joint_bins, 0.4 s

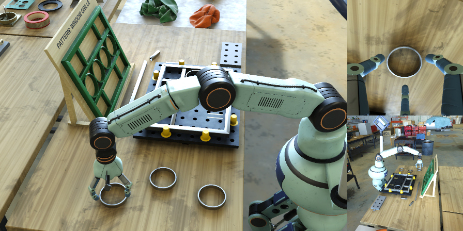R joints -18 58 50 -3 64 34, 624 210 46, 0 0 -100, 97 -26 0, 99, tips 0 -57 146, 50 29 147, -50 29 147. Torso joints 271. Base. Camera 296 992 1098, 11 -74 -67, -99 -14 -1

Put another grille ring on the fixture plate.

128 130 131 128 123 128 193 128 124 128 131 130 128 125 129 128 128 128 128 128
